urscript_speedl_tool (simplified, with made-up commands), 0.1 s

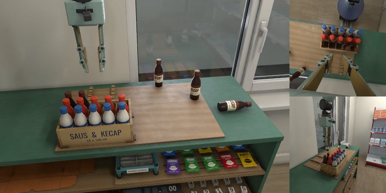R -202 398 830, -1 100 0, -99 -1 -10, 42. Base. Camera 647, -1 55 84, 100 2 0

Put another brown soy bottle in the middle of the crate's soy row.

speedl(in_tool([-0.167, -0.222, -0.026, 0.01, 0.03, 0.00]), a=5)
rq_move(194)
set_base([0.000, 0.000, 0.00])
